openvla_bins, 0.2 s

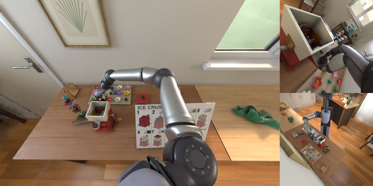R -249 48 647, 0 64 77, -95 23 -20, 16, tips 13 19 105, 13 60 105, 5 36 62, -8 34 55. Base. Head -35 50. Camera 685, 0 -64 -77

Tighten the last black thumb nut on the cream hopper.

128 128 127 128 132 133 0 128 131 128 128 125 128 128 128 128 128 128 128 128 128 128 128 128
